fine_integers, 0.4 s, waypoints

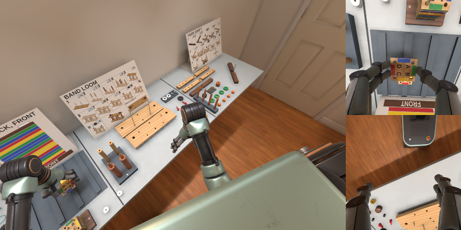R 393 -216 135, 0 0 -100, 0 100 0, 126, tips 0 -75 146, 12 74 147, -12 74 147. L 425 335 96, 1 0 -100, -38 92 0, 50, tips 0 34 146, 12 -33 146, -12 -33 147. Base. Camera 122 -28 787, 56 -23 -80, -38 -92 0
39309,-21645,13490,0,-31392,-9,12610,0,-7489,14558,1152,7364,14674,-1151,7364,14674,42460,33454,9626,-6092,30747,37,5038,0,3420,14559,1151,-3333,14639,-1152,-3323,14652,0,0,0

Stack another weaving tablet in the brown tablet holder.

39308,-21619,13503,-1,-31399,2,12610,0,-7487,14560,1151,7360,14675,-1152,7360,14675,30771,33614,11614,-6117,30819,16,3541,0,2898,14483,1152,-2963,14573,-1151,-2977,14632,3,0,-1
